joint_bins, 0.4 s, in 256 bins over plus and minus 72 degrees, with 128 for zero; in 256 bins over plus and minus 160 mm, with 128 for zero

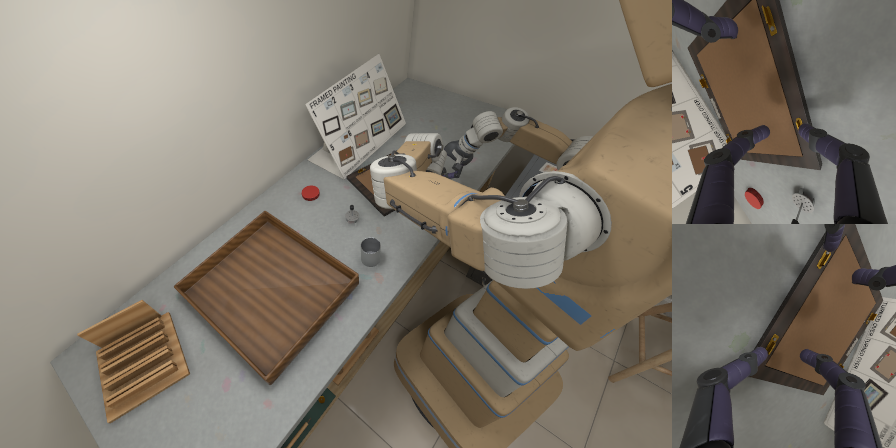R joints 25 1 -14 80 -51 -69 33, 485 -108 66, 38 26 -89, 74 49 46, 38, tips 0 -28 147, 0 27 147. L joints 68 1 -95 67 -52 -38 127, 487 25 68, 46 -13 -88, -84 25 -47, 33, tips 0 25 146, 0 -24 146. Torso joints 555. Base. Camera -63 590 872, 55 -29 -78, -54 -84 -7

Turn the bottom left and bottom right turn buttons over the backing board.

128 130 124 126 132 131 127 55 128 131 127 128 124 127 127 128 127 126 132 129 125 66 128 128 128 128 128 128 128 128 128 128
